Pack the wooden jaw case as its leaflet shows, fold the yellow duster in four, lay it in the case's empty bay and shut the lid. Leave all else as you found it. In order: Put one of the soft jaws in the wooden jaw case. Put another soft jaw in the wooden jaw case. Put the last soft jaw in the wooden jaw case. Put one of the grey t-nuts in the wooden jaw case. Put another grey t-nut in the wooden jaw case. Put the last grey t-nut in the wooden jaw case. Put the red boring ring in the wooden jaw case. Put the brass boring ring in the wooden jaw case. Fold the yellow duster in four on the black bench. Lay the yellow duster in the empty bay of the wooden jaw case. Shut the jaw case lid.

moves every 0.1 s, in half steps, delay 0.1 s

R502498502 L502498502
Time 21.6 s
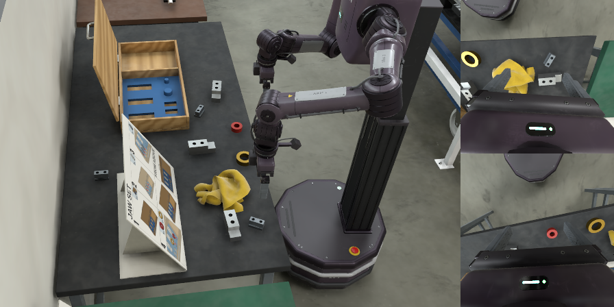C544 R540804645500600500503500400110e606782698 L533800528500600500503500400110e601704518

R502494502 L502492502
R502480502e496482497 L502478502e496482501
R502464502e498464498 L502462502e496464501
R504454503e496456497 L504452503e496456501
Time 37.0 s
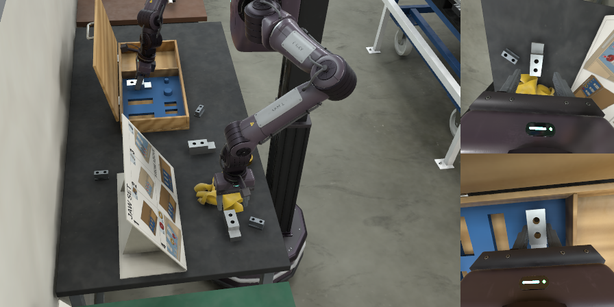C544 R417830683469595495484500599034e461711737 L511811514500600500403500477068e568692517

L502510502
L504526501
L506544501e461500477
L506558501e434496465
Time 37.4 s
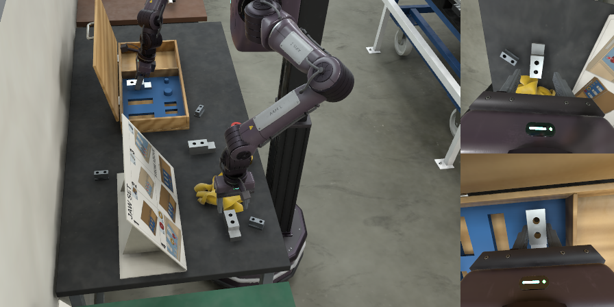C544 R417830683469595495484500599034e461711737 L511815513500600500403500477068e566693516

L506560501e426498466
L504554501e429504472
L504546501e434508479
L504538503e440508482
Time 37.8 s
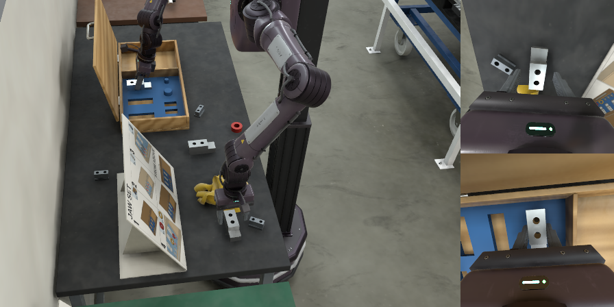C544 R417830683469595495484500599034e461711737 L512828513500600500403500477068e551692510

L504526503e455508490
L502514502e471506494
L502506502e486504498
hold
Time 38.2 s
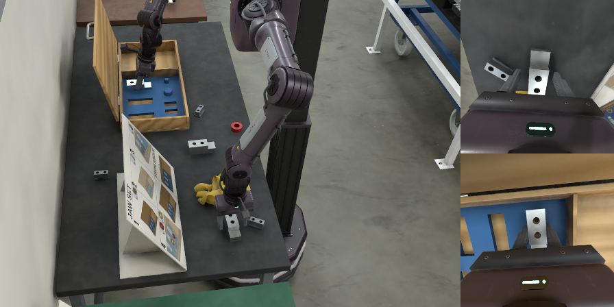C544 R417830683469595495484500599034e461711737 L512834513500600500403500477068e541694507

L500498502
R502502500498500500510 L500498502498500500460
R502502500498500500509 L500498502498500500460
L502498502500500500460
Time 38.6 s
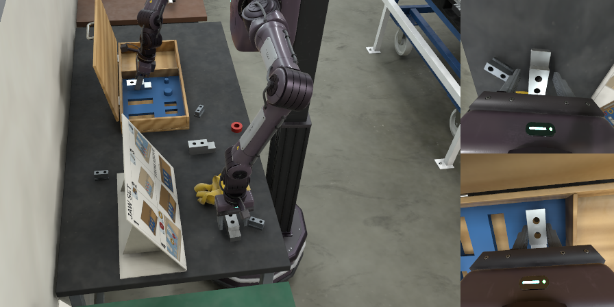C544 R417830683469595495484500599034e461711737 L512834513500600500403500477068e540694507

hold
L502498502500500500460
L502498502500500500460
hold
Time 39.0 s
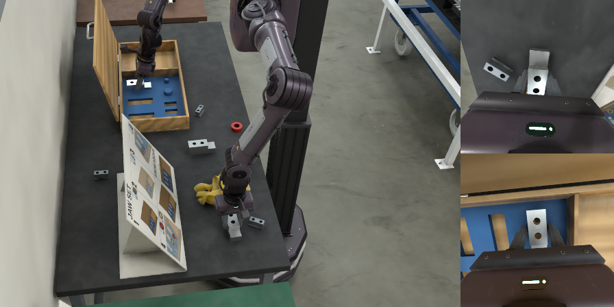C544 R417830683470595495484500599043e461711737 L512834513500600500403500477035e540694507

hold
R502500502
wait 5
L505498505
hold
L504496503
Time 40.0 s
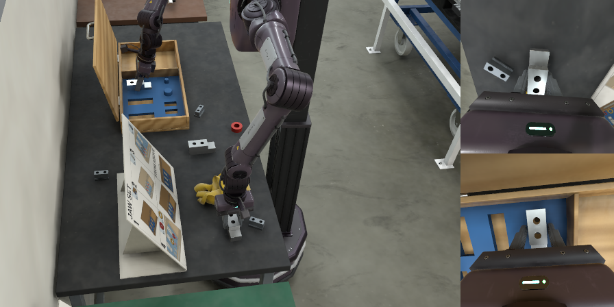C544 R417830683470595495484501599043e461711737 L512834514500600500403500477035e540694507

hold
hold
R501482504 L500480502
R501460504e503492506 L502458502e533476507
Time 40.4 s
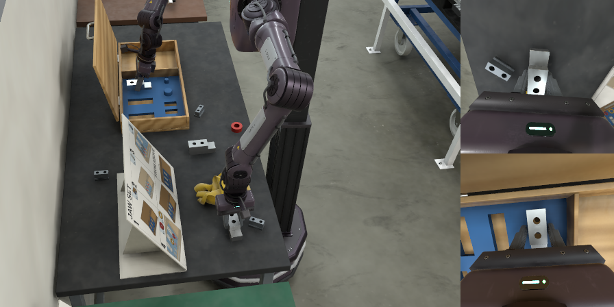C544 R418830683470595495484500599043e461711737 L513833514500600500403500477035e541694507

R502430502e509470521 L501430504e551458513
R509412505500500498513 L501408510500498500500e562450520
R534418517504500482500 L477416533500488502500e548470519
R562440531507500467500 L461442561500480500500
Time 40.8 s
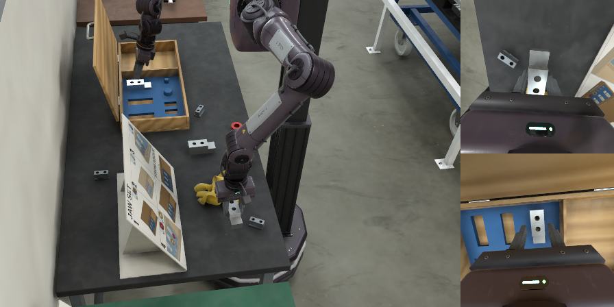C544 R419814683472596495484500599044e464704742 L512817515500600500403500475035e552685510

R566458533507500465500 L445470581500474500500
R557472528504500468500 L438490588500470500500
R540484520503500476500 L437500592500470498500
R526490514502500484500 L437498592500470500500
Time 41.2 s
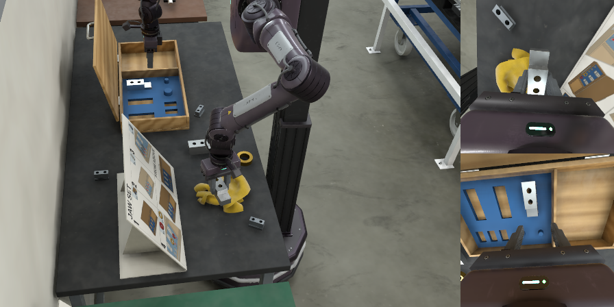C544 R432805690495600499484500599056e466698746 L499812533500600500410500456035e549688509

R515494508 L439496593500468500500
L443498593502468500500
L441498593502468500500e382538504
L441496591500468500500
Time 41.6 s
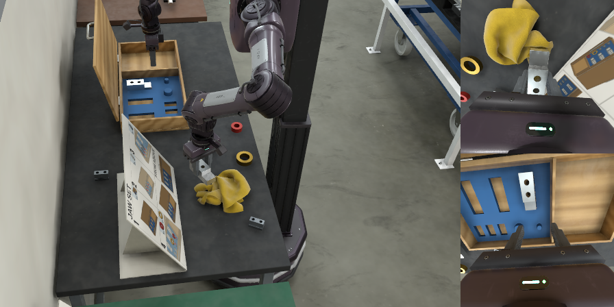C544 R434804691500600500484500599056e466697746 L485812553500600500423500436035e528698506

L439496591500470500500
L441498593500468500500
L439498593500468500500
L441496591500468502500e395532562
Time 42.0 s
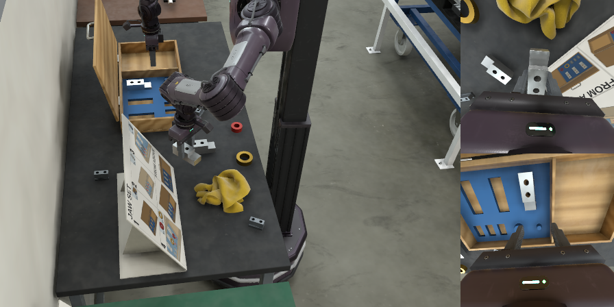C544 R434805691500600500484500599056e466697746 L471812573500600500441500419035e502706512

L441496591500468502500e402526569
L439496591500468500500e411526575
L441496591500468500500e423526578
L441498591500470500500e430520581
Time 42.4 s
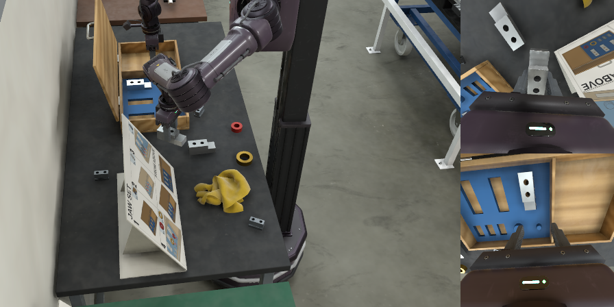C544 R434805691500600500484500599056e466697746 L457812593500600500462500408035e480713527

L442498589502470500500
L440496589502468502500
L442496589500468502500
L442496589500470502500
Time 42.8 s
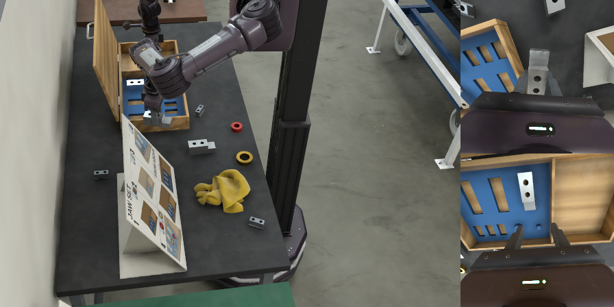C544 R434805691500600500484500599056e466697746 L444812613500600500485500401035e467717545

L444496587500470500500
L447498582500472500500
L452504570502476502500
L462512557502480502500e490502577
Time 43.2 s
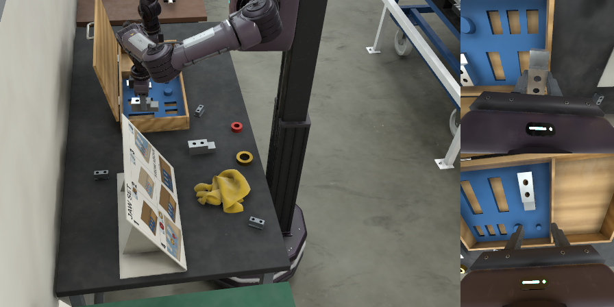C544 R434805691500600500484500599056e466697746 L431812633501600500508499400035e459720567

L477528533500486502500
L488540513
L498542500
L503534496502500500500
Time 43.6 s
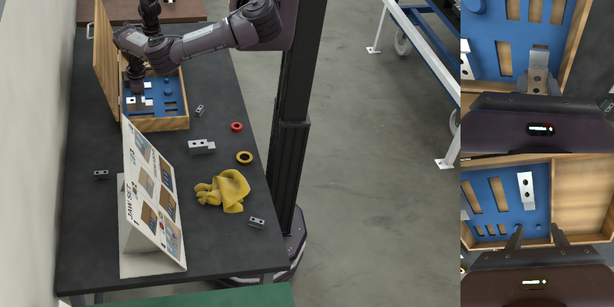C544 R434805691500600500484500599056e466697746 L426820640500600499516499401035e459723579

L503522496
L502510498
hold
L504498499
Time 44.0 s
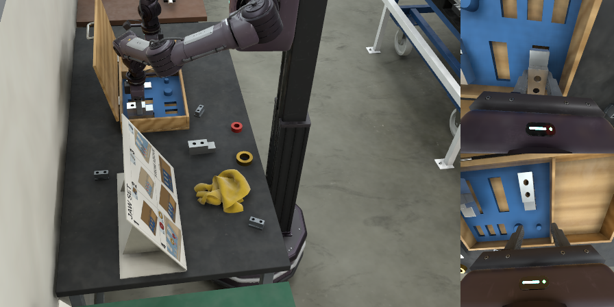C544 R434805691500600500484500599056e466697746 L426825640500600500516500401035e460725581

hold
hold
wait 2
R505498497 L503496496
R505500495 L503496494
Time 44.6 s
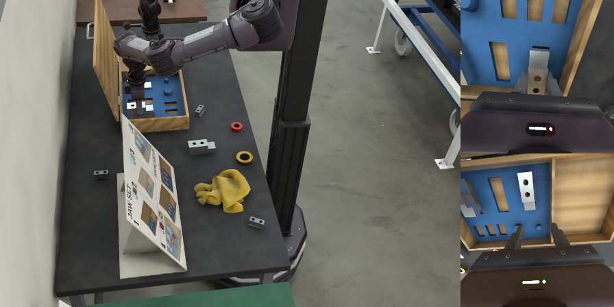C544 R434805691500600500484500599056e466697746 L426825639500600500516500401035e460725581

R503500494
hold
hold
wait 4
L503498496496500501500
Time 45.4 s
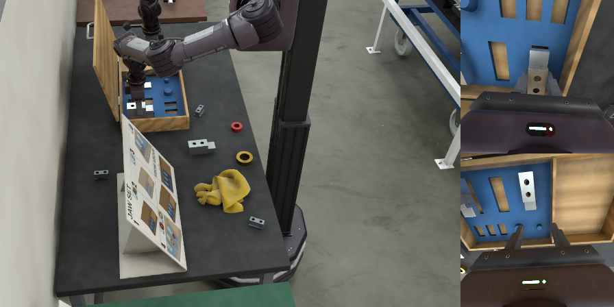C544 R434805691500600500484500599056e466697746 L426825639500600500516500401035e460725580

L503502496487498504500
L502506498483498504500
L504508501484500502500
L502506498488500502500
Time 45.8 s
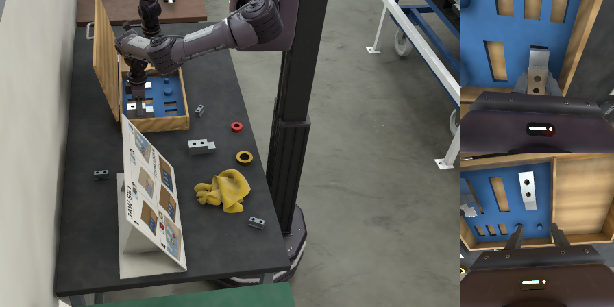C544 R434805690500600500484500599056e466697746 L426826639499600492517493402035e460726586

L502506498
L505504497
L506502497
L506500497500500498500
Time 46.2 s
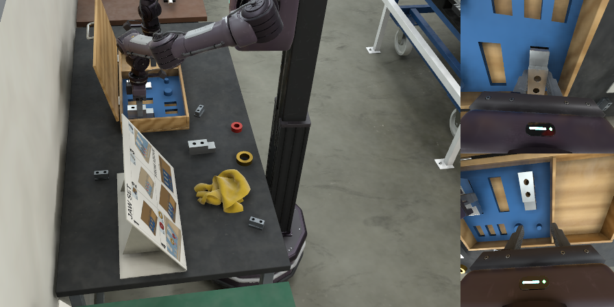C544 R434805691500600500484500599056e466697746 L426828639498599487517487402035e461726591

L504500499501500494500
L502500500501500492500
L502502502
L502504502504500499500
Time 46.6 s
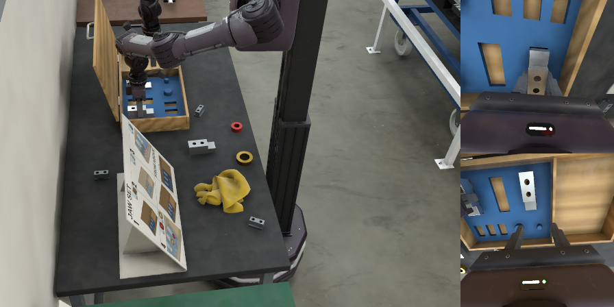C544 R434805690500600500484500599056e466697746 L426828639501599487517487402035e461726592

R500498498 L504508499512500500500
L505512497516500500500
L502496498496500499500
hold
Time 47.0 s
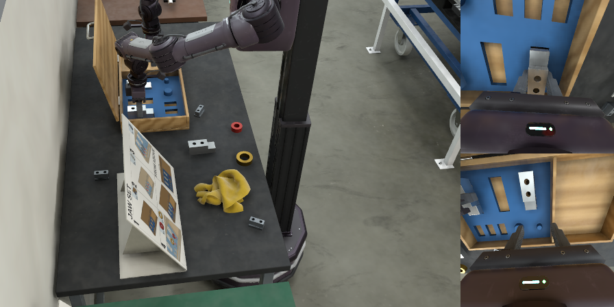C544 R434805690500600500484500599056e466697746 L426829639499600494517494402035e461727586

hold
hold
hold
R505498495
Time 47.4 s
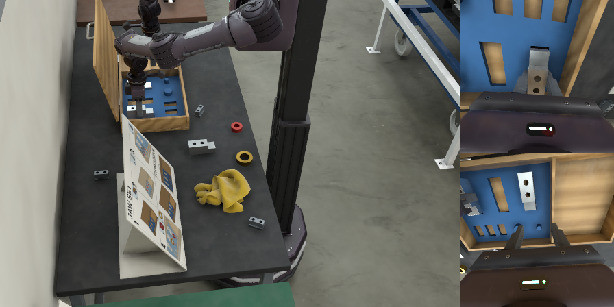C544 R434805691500600499484501599056e466697746 L426828639500599488516488402035e461726591

hold
L502492498
L502486498
L502486498
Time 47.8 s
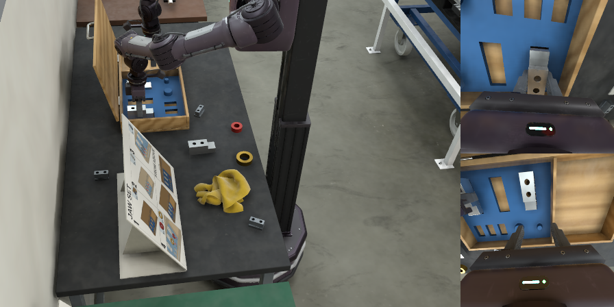C544 R434805690500600500484500599056e466697746 L426828639500599489517489402035e461726590

R502498498 L503488496
L503492496
hold
hold
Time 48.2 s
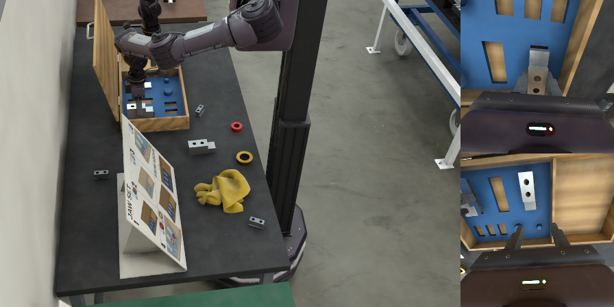C544 R434805691500600500484500599056e466697746 L426826639500599489517489402035e461726589

hold
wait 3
L503498496500500502500
L505500497497500504500
L505504497495500503500
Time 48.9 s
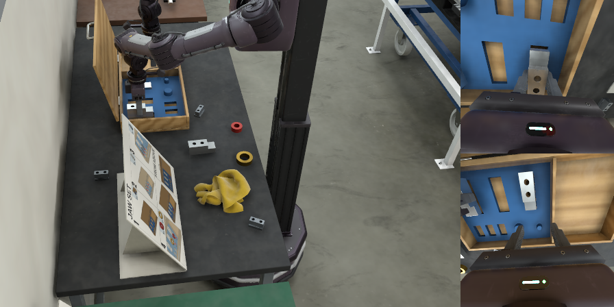C544 R434805691500600500484500599056e466697746 L426826639500599489517489402035e461726589

L505506497
L504506499500502502500
L506502499
L506500497500500498500
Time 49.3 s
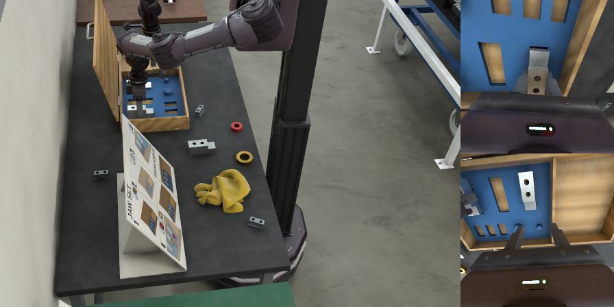C544 R434805691500600500484500599056e466697746 L426828639498599487516487402035e461727591

L504500499501498492500
L502500500501498492500
L502502502
L502504500504502499500
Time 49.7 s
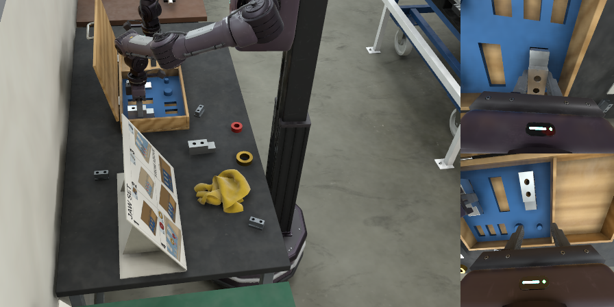C544 R434805690500600500484500599056e466697746 L426828639501599487517487402035e462727592

L502508498512502500500
L503512496518500500500
L502496498496500499500
hold
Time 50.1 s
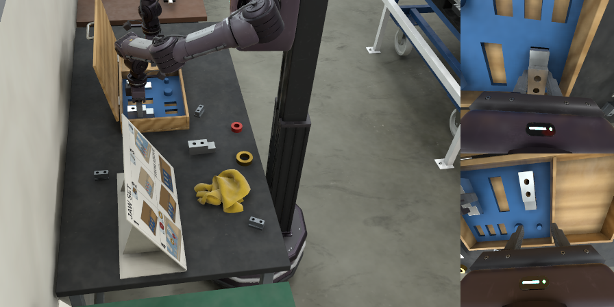C544 R434805690500600500484500599056e466697746 L426829639499600495516495401035e461727586

hold
hold
hold
hold
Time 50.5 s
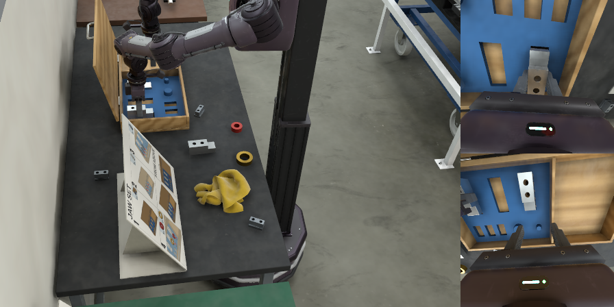C544 R434805691500600499484501599056e466697746 L426828639501599488516488402035e461727591

L504492499
L502486498
L502486498
L502490498
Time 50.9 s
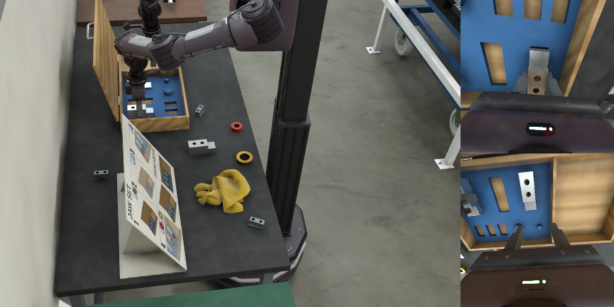C544 R434805690500600500484500599056e466697746 L426827639500599489516489402035e461726590

L503492496
hold
hold
hold
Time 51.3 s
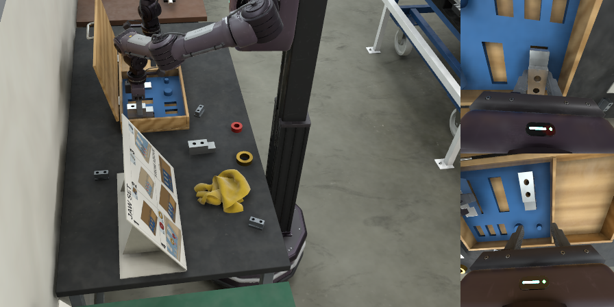C544 R434805691500600500484500599056e466697746 L426826639500599489516489402035e461726589

hold
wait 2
L502498498500500502500
L503502496497500506500
L505506497495500505500
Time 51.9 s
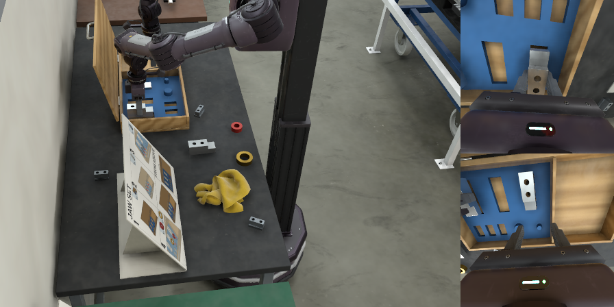C544 R434805691500600500484500599056e466697746 L426826639499599489517489402035e461726589

L504506499
L504504499
L506502497
L506500497500500498500
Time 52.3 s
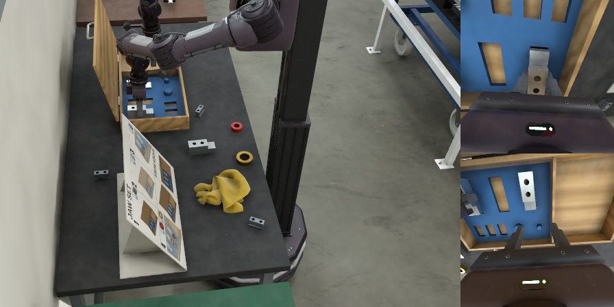C544 R434805691500600500484500599056e466697746 L426828639498599487517487402035e462727591

L504500499501500492500
L502500500501500492500
L502502502
L502506502506500499500
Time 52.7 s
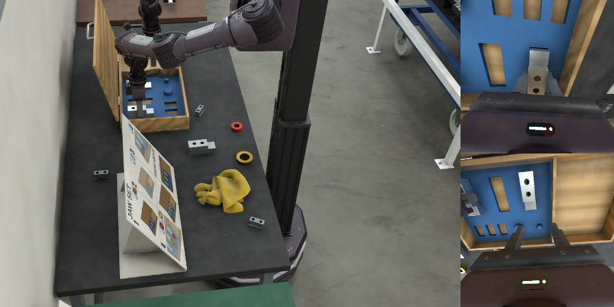C544 R434805690500600500484500599056e466697746 L426828639501599487517487402035e462727592

L502510498514500500500
L502496498498500500500
L502496498
hold
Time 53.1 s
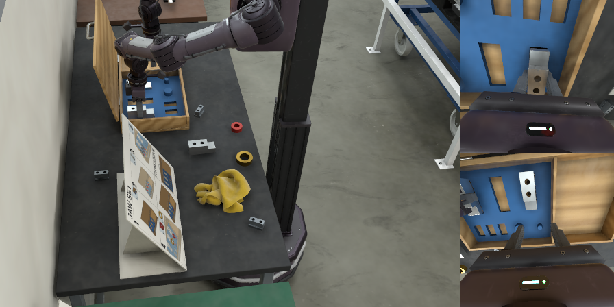C544 R434805690500600500484500599056e466697746 L426828639500599488516488402035e462727590

hold
hold
hold
L502492498
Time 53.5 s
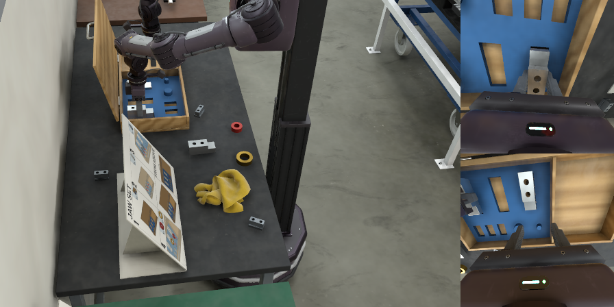C544 R434805691500600500484500599056e466697746 L426828639500599487516487402035e462727592

L502488498
L502486498
L504488499
hold
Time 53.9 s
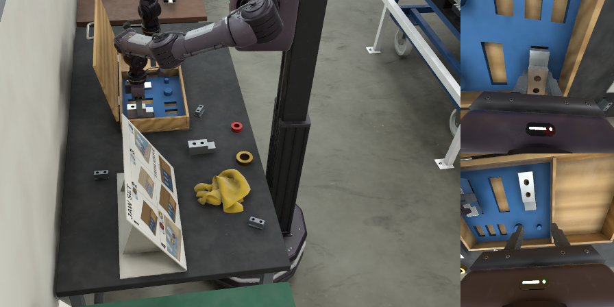C544 R434805691500600500484501599056e466697746 L426827639501599487516488402035e461727591

hold
L503496496
hold
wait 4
L503498496500500502500
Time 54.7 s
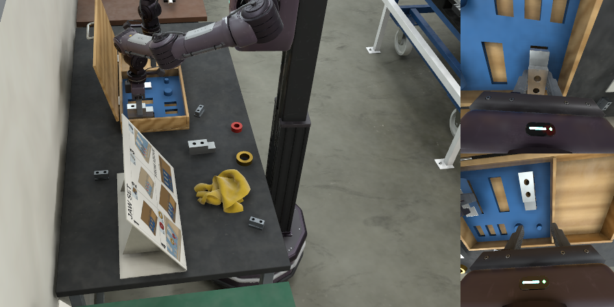C544 R434805691500600500484500599056e466697746 L426826639501599487516488402035e461726591

L503502494499500506500
L505506495
L504506499
L504504499
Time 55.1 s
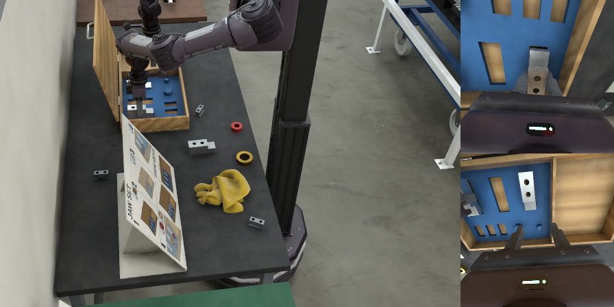C544 R434805691500600500484500599056e466697746 L426828639498599487517487402035e461727590

L506500499
L506500499
L502500498501500494500
L500500498501500492500
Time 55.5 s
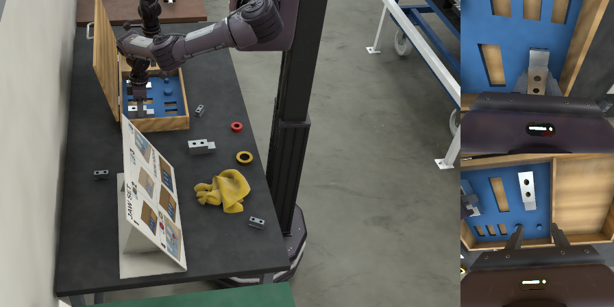C544 R434805691500600500484500599056e466697746 L426829639499599487517487402035e462728590

L500498500
L500500500506500501500
L500502498512500504500
L501506496516500504500
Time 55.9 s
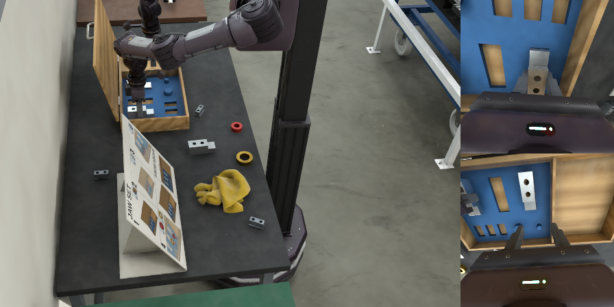C544 R434805691500600499484501599056e466697746 L426829639502599490516490402035e462728592

L501508496514500502500
L501508496510500501500
L500504498508500503500
hold
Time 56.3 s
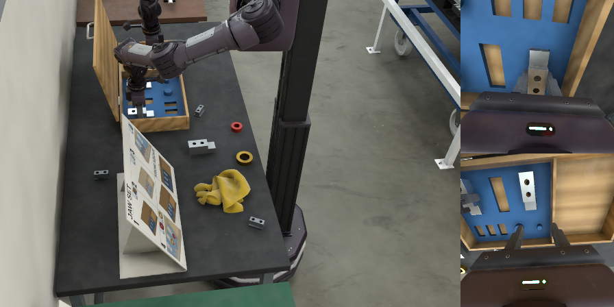C544 R434805690500600500484500599056e466697746 L426831639501600499516499401035e462729584

L501500496
hold
hold
L502496498500500500500
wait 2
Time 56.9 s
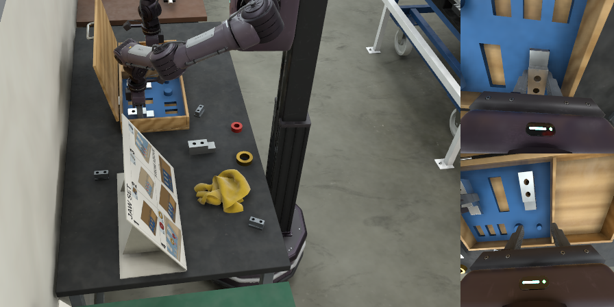C544 R434805691500600500484500599056e466697746 L426831639501600500516500401035e462730582

hold
L502498498500500500510
L502498498500500500509
hold
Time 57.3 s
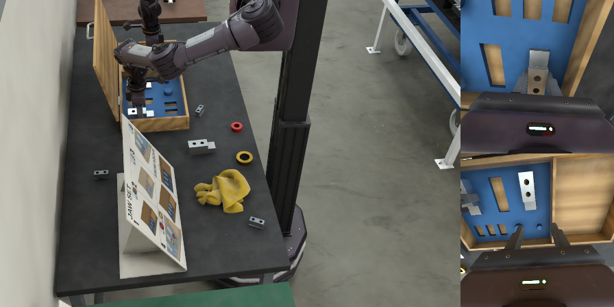C544 R434805691500600500484500599056e466697746 L426831639501600500516500401035e462730583

hold
hold
hold
R507498495500498500493 L503494496
R518500486500490500500 L503482496502500502500
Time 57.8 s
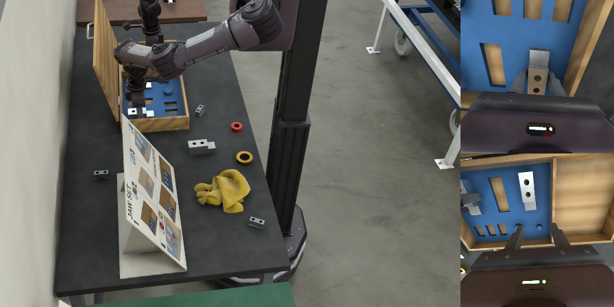C544 R434805691500600500484500599056e466697746 L426831639501600500516500401044e462730583

R532504474500480500500 L503462496
R553506455500468500500 L507434495500502500500
R571508441500458500500 L512418487500512498524
R579510436500452500500 L526432469499532496500
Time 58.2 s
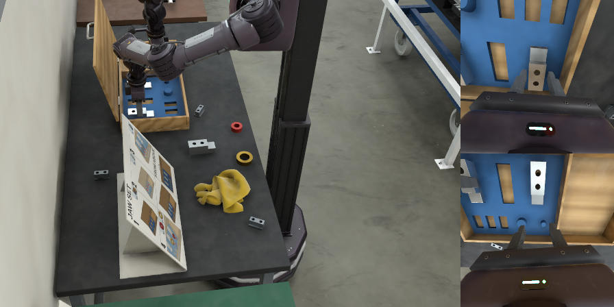C544 R441806685500600499469501595049e464698744 L426823639500600501516501401044e461727578

R582512434500450500500 L541456453497550494500e488458454
R582512432500450500500 L546480446497558494500e488452458
R582510432500450500500 L546496444497558494500e491454462
R582510434500450500500 L548502444497558494500e497466463
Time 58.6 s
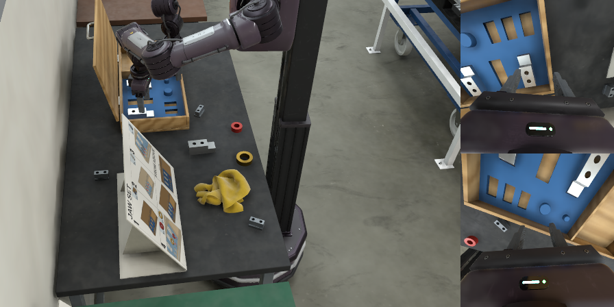C544 R458809671500600500436500577049e457702735 L433812630503600498482499402068e458718567

R579512436500450500500 L546500444497560494500e501474466
R575512439500454500500 L546500444497560494500
R564514448500460500500 L546500444497558494500
R543528465500474500500 L546500444495558495500
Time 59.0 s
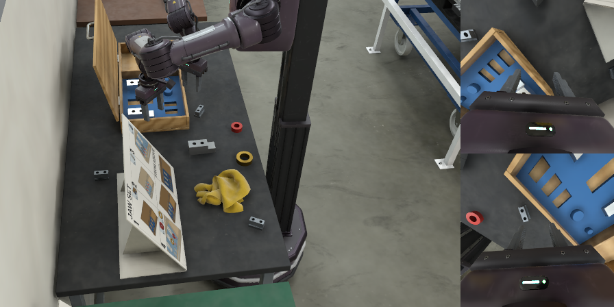C544 R475812657500600500412500548049e450709718 L443813618506600494440499420068e459712559

R523536483500488500500 L544500445494558497500
R509528495498496500500 L543500449495558495500
R502518500 L543500447494558497500
R502508502 L541500447494558499500e508478473
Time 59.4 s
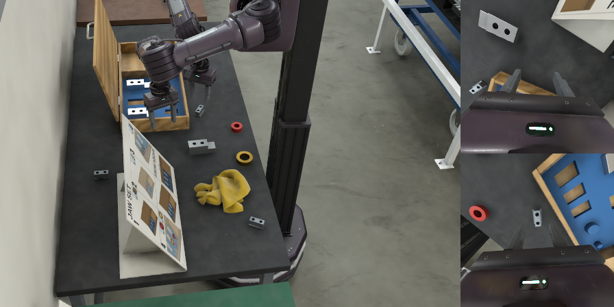C544 R481818652500600500407500536049e449715710 L453813605505599488411499454068e461708551

Re498494498 L544500445494558497500
L544498445494558499500e518494468
L541500447494558501500
L541502451494558499500
